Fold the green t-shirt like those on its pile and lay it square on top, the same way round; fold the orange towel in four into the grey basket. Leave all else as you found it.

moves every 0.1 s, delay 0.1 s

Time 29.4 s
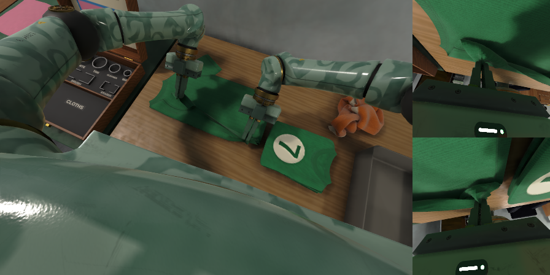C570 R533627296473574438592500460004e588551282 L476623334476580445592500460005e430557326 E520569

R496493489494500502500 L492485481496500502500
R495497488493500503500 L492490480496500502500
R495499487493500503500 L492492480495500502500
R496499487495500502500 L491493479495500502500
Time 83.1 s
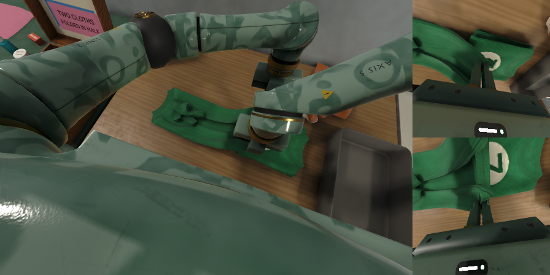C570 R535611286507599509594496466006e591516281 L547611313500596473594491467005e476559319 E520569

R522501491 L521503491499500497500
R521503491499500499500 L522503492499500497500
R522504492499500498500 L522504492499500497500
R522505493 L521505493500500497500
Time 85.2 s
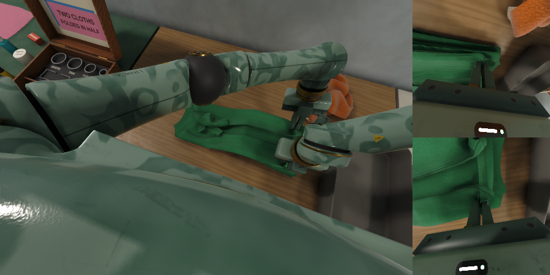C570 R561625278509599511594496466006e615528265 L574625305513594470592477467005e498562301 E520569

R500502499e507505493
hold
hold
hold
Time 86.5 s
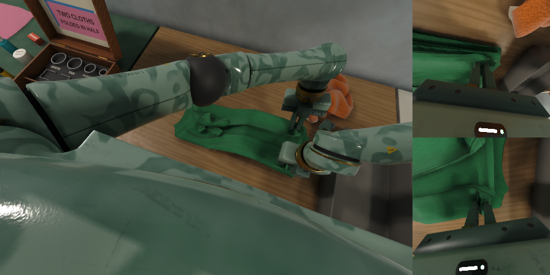C570 R561626277504599514594501466015e617529263 L574625305512594469592477467013e499562301 E520569

R503500499500500500507 L498502500500500500508
R503501499 L498502500
R503500499500500499508 L498502501500500501507
R503500499
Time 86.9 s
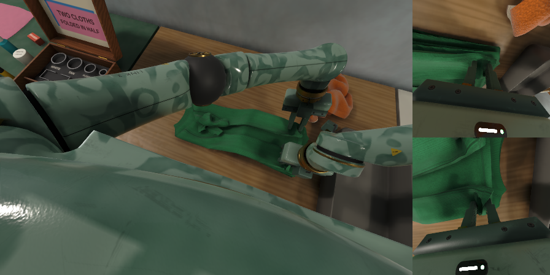C570 R563626277504599514594501466030e618529262 L574624305513594470591477467026e498562301 E520569

R503501499499500500507 L497502501500500501508
R503500499
R503500499 L498502501500500500500
hold
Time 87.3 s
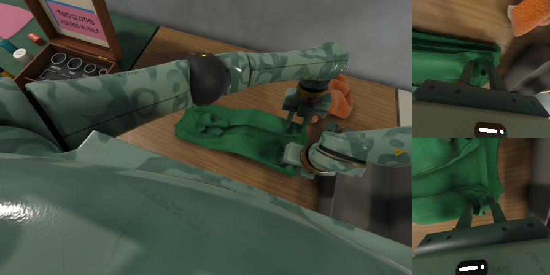C570 R564626276504599513594501466037e619528260 L574624305512595470592478467034e498562301 E520569

hold
hold
R500492500e502499496 L498495501
R499484500500500499497e507496492 L498487502500500501500
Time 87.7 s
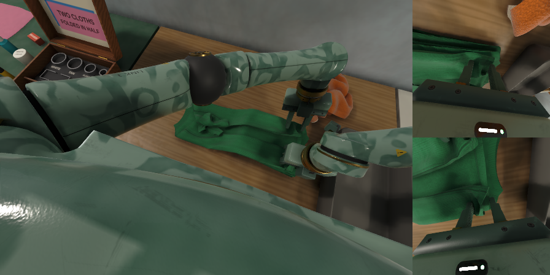C570 R564625276504599513594500466037e619528259 L573623306512595470592478467035e498562302 E520569

R498478501499500500500e504489493 L497480502501500502500
R495476502e500486497 L494477502501499502497
R488480504499500500500e493487507 L488481504501499503497
R481486507e485492517 L482486507501500503500
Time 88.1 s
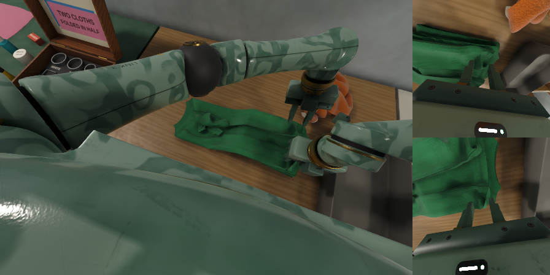C570 R562615277504599512594500466034e619523259 L571615307509595471593481467032e495559306 E520569

R472489511e477496526 L474490510501501504500
R464491513499500500497e472500531 L467491512501500504500
R457493513e465503534 L461492513501500504500
R454494514e463505532 L458494514501500504500
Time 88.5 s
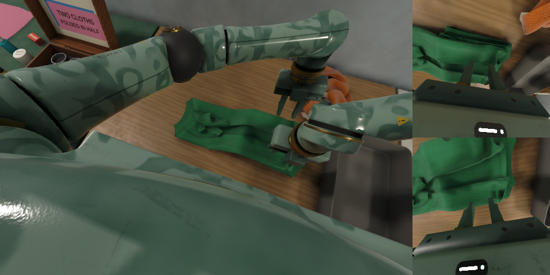C570 R547611282505599510594499466031e607522271 L557611312504596473593487467032e483560315 E520569

R455496514 L459496514501500504500
R457498514 L461498513501500504497
R460500513 L462500513501501504500
R462501512501500500497 L463501513
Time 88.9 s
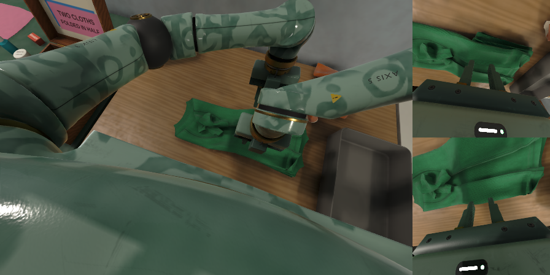C570 R528611288505599510594499466031e591525283 L540610318499597475594492466029e468559323 E520569

R463502512 L463502513501500502500
R462503512502499500500 L462503512501500503500
R462504513 L461504513501500503500e467503506
R462505513502500500500 L462505513502500502500e467505503
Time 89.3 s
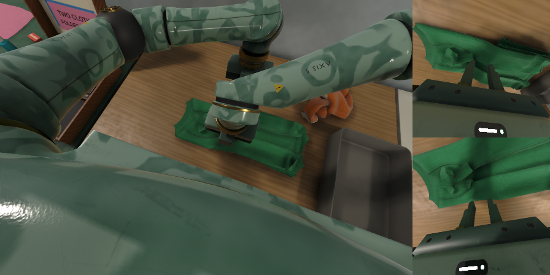C570 R512612294506599512594499466028e574528289 L524611323496597477594496466029e454559326 E520569

R463506512 L462507512502500502500
R464506511502500500500 L464507512501500502500
R465507511 L465508511501500503500
R466509512502500500500 L466509511
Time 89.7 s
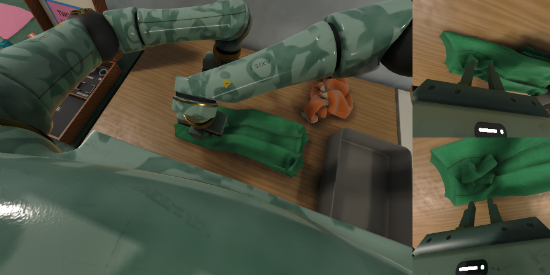C570 R496615299506599514594499466028e558532291 L508615329494598480594499466029e440561326 E520569

R468512511 L467512511501500501500
R469516510e471519497 L469515510
R472519509502499500500e478533495 L472518508
R476520508e487553491 L476520507
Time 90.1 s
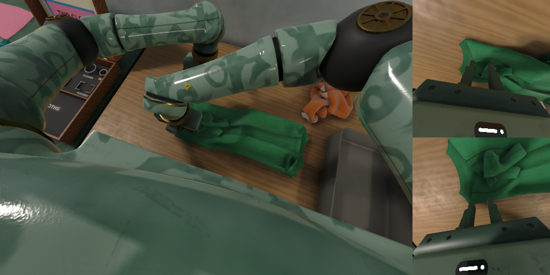C570 R482622303507599515594499466028e545541289 L494621333493598480594500466029e429563324 E520569

R483517506e494557487 L482517505
R489513504e496548485 L488512504
R495507501e498528490 L494506502
Re501511496
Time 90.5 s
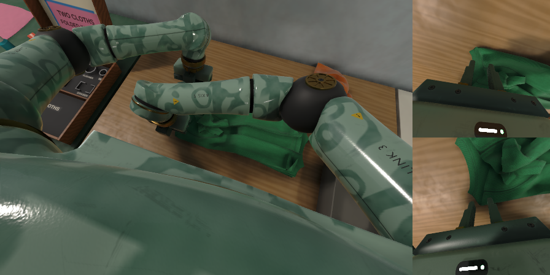C570 R476627305507599516594499466028e543560284 L488627335493598480594500466029e424566322 E520569

R501500500501500500500
hold
R501501500 L500501499
R502507500500500499500e499510496 L500507501500500499500
R502514501500500498500e497520491 L501514503499500498500
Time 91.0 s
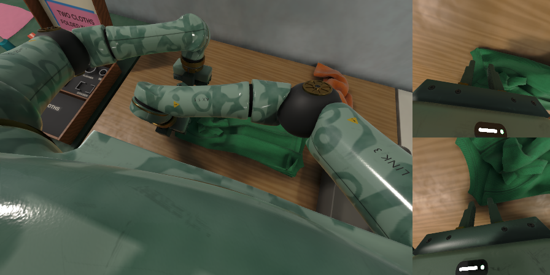C570 R477628306507598516594499466028e543562283 L488628335493598480594500466029e424567321 E520569

R502517501499501497500e495525487 L502518503499500497500
R503516500499501497500e495522488 L502516503499500497500
R502510499e497512493 L502510502
Re500504497 L501503500500500499500
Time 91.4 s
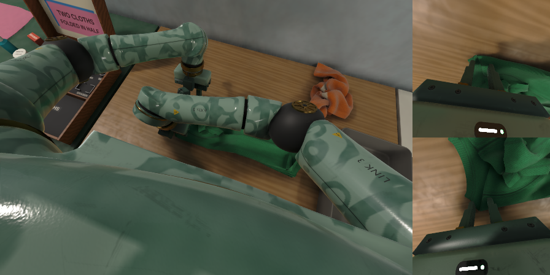C570 R478635306511598515594495466028e541570279 L489634337497598478594496466029e425570319 E520569

hold
hold
hold
hold
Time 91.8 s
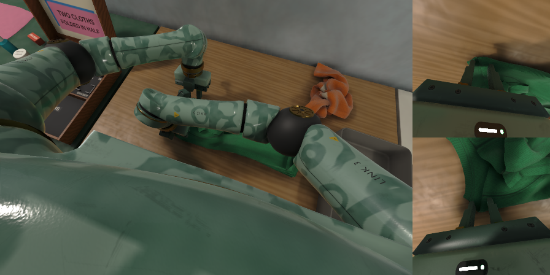C570 R478635306511598515594495466028e541571279 L489635337497598479594495466029e425571319 E520569

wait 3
R500500500 L500500500
R500501500 L500501500
R500502500 L500503499
R501503500 L500503499
R501503500 L500502499
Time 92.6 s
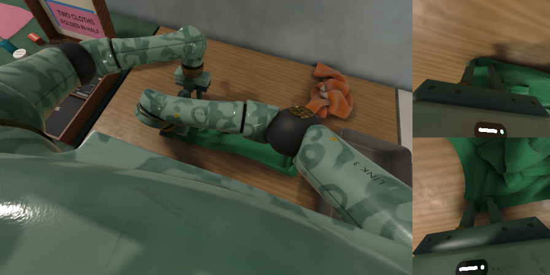C570 R478636306511598515594495466028e541571278 L489636337497598479594495466029e425571319 E520569

R501502500 L500502499500500500497
R500502500 L500503499500500500496
R500503501
R500503501 L499502499500500500503
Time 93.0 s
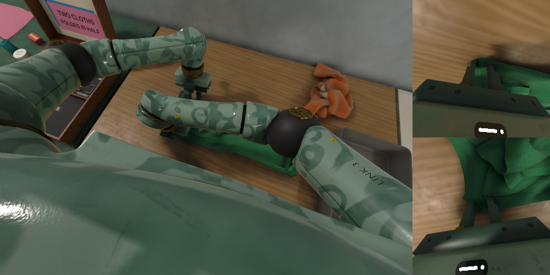C570 R478637306511598515594495466028e541572278 L489636337498598479594495466025e425571319 E520569

hold
L499503499
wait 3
R501502500
hold
L500502499
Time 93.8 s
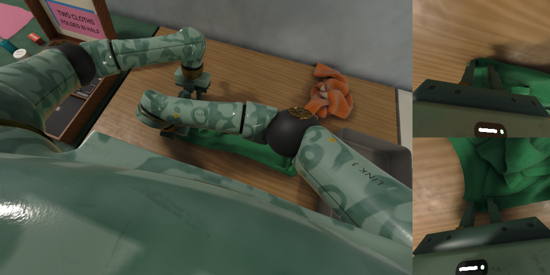C570 R478637306511598515594495466028e541571278 L489636337498598479594495466028e425571319 E520569

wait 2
R501502501500500500493 L500502499500500501493
R502502500
R502502500501499500496 L501503499500500500496
R502503500 L501503499
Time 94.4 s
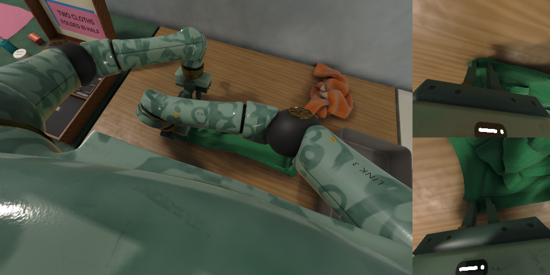C570 R478637306511598515594495466018e541571279 L489636337498598479594495466018e425572319 E520569

R502503500500500500495 L501502498500500501495
R503502500 L502502498
R503502500500500500496 L502503499500500500496
R503502499 L502503498
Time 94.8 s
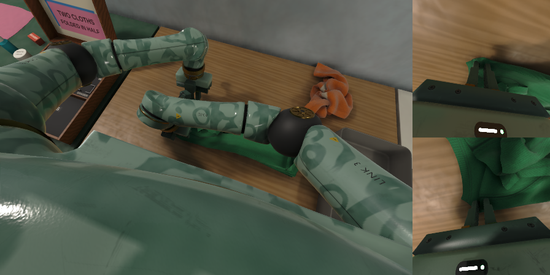C570 R479637306511598515594495466009e542571279 L490636336497598479594495466008e426572319 E520569

R503503499500500500497 L501503498499500500497
L502502498
R503502500 L502502499
R504502499 L502503498
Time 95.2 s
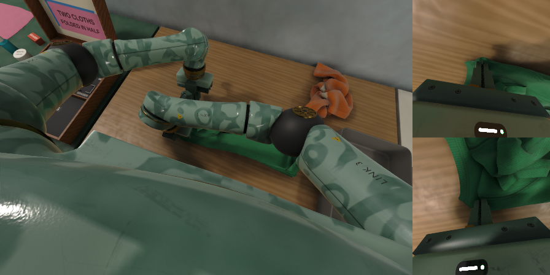C570 R480637306511598515594495466003e543571279 L491636336498598479594495466003e427572319 E520569

L502502498
R502503500
hold
hold
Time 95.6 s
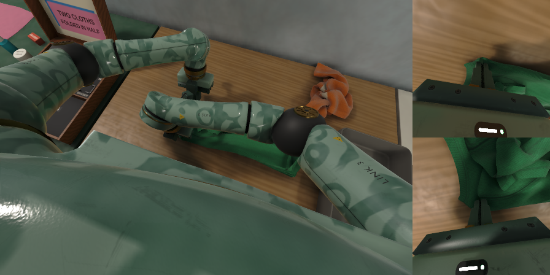C570 R480637305511598515594495466003e543572279 L491636336498598479594495466003e427572319 E520569

L501503499
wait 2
R503498499 L502498499500500501500
R504493499500501501500e507493505 L503493498
R505487499499501502500e511487509 L505487498499501502500
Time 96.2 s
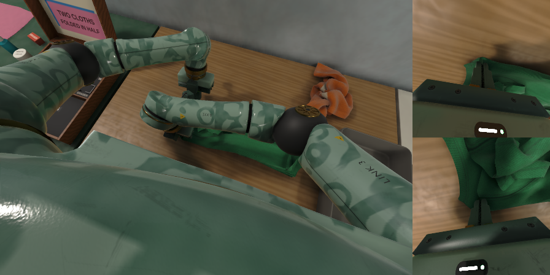C570 R481635305510598515594495466003e545570280 L492635335497598479594496466002e427571320 E520569

R506481498499500502500e513483511 L506482498
R507477497499500502500e515480511 L508478498499500502500
R508475497499500503500e516478511 L509475498499500503500
R509475497499500503500e517478510 L510475497500500503500
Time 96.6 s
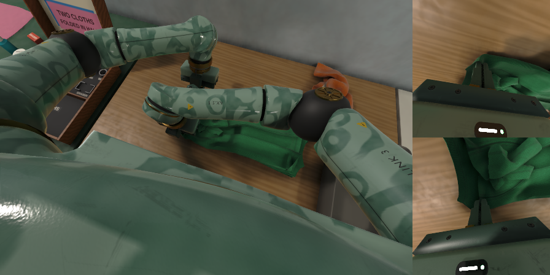C570 R484626304506599514594499466003e551562285 L495626335493597478594499466002e431566323 E520569

R510476496499500503500e517478509 L511475497500500503500
R510477496499500503500e517479507 L511476497500500503500
R511477496500500503500 L512476497501500503500
R511476495500500503500 L513476496501500503500
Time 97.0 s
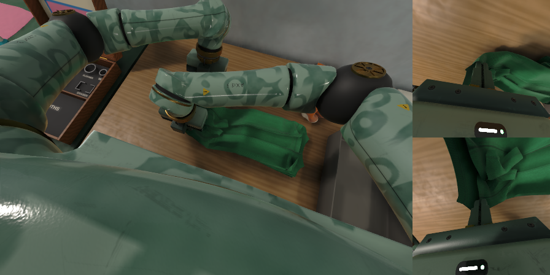C570 R489616303502599514594503466003e559553288 L500616334489597479594503466002e436559327 E520569

R512476495499500503500 L513477496500500503500
R513478496499500503500 L513477496500500503500
R513478496500500503500 L514477495501500503500
R513478495500500503500 L514478495501500503500
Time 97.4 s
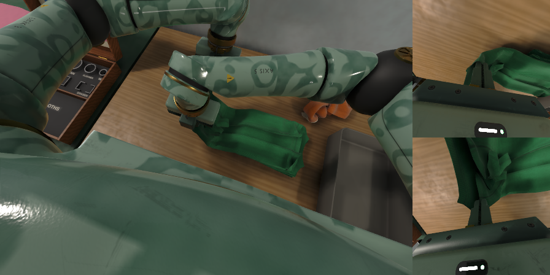C570 R494605301497599513594508466003e568548288 L506606332484597480594508466002e443551329 E520569

R513478495500500503500 L515478495501500503500
R513481495500500503500 L514480495501500503500
R513483495501500503500e518498496 L513483496501500503500
R510487496e514499497 L511487496501500502500
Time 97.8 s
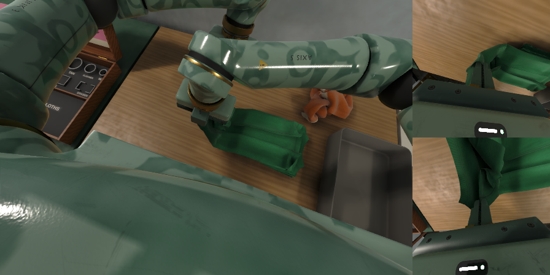C570 R500597299492599514593513466003e576545287 L512597330480596481593513466002e451543331 E520569

R507492498500500501500e509497498 L508491497501500501500
R503496499 L503495498
L501498499
hold
